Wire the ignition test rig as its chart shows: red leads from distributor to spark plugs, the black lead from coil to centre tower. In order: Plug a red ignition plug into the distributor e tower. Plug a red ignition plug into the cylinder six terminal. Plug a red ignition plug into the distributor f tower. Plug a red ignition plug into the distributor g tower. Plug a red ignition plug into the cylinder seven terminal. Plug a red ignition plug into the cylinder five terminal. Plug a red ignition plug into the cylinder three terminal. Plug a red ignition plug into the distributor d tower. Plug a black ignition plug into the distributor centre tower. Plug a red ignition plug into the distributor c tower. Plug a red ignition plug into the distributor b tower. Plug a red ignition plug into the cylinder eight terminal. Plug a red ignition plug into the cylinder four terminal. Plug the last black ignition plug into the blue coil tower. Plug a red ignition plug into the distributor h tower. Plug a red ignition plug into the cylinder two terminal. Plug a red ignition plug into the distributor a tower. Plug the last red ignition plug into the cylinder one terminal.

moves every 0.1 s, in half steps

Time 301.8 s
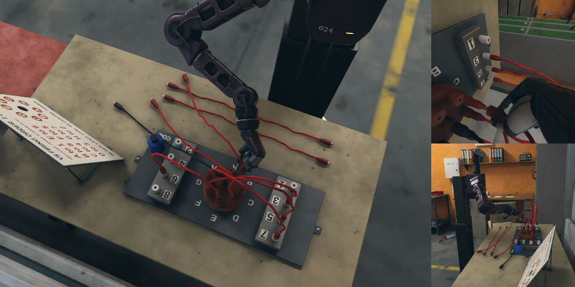C565 R515754347450557435580501440004t515526604i513550605m506538552r491536547l482535542e473711435

hold
hold
hold
hold
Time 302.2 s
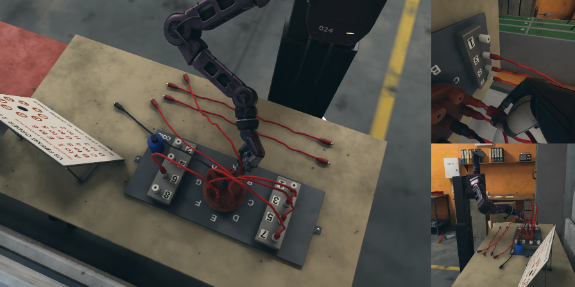C565 R515754347450557435580501440004t515526604i513550605m506538552r491536547l482535542e473710435

Rt499525489
R504500502
hold
hold
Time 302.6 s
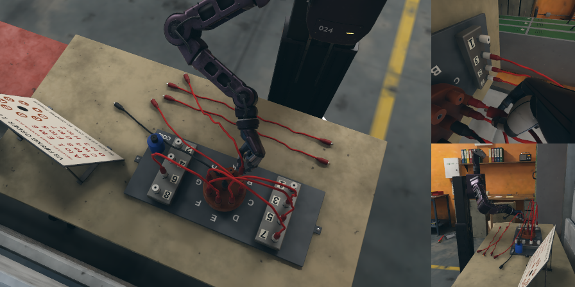C565 R515754347450557435580501440004t513527604i513550605m506538552r491536547l482535542e473710436

hold
hold
hold
hold
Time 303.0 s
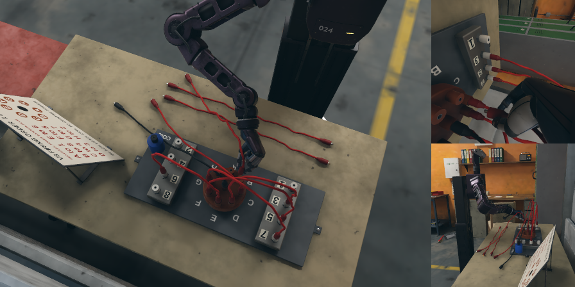C565 R515754347450557435580501440004t512527604i513550605m506538552r491536547l482535542e473710436

hold
hold
hold
hold
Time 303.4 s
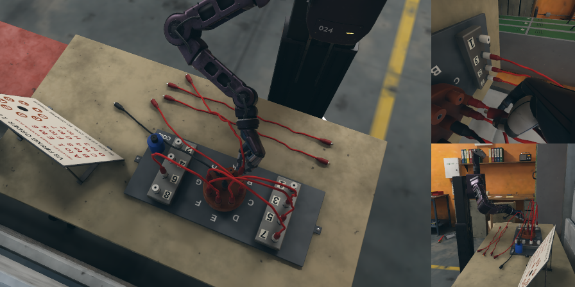C565 R515754347450557435580501440004t511527604i513550605m506538552r491536547l482535542e473710436

Rt504524490
hold
Rt504525489i505473487
hold
